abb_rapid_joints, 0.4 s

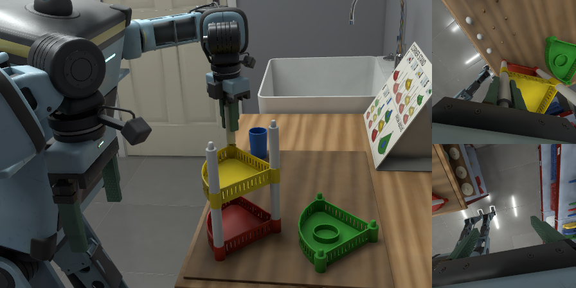R joints 113 89 -70 138 -70 107 -128, 268 -373 327, 0 0 -100, 0 -100 0, 110. L joints 104 49 -84 130 -89 95 -55, 356 190 229, 0 1 -100, 71 -71 0, 21. Torso joints 478. Base. Camera 551 -901 676, -19 89 -41, 98 18 -7
T_ROB_R: MoveAbsJ [112.9,89.2,-69.8,137.9,-69.6,107.3,-128.1], vmax, fine, tool0;
T_ROB_R: g_MoveTo 110.0;
T_ROB_L: MoveAbsJ [104.4,49.4,-84.1,129.7,-88.5,94.6,-54.8], vmax, fine, tool0;
T_ROB_L: g_MoveTo 20.9;
Set_torso [478.4];
Set_base [0.0,0.0,0.0];

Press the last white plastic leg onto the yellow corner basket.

T_ROB_R: MoveAbsJ [112.9,89.0,-69.8,137.7,-69.6,107.3,-128.1], vmax, fine, tool0;
T_ROB_L: MoveAbsJ [102.5,49.5,-85.1,129.7,-91.1,93.4,-55.2], vmax, fine, tool0;
T_ROB_L: g_MoveTo 0.0;
Set_base [0.0,-0.1,0.0];
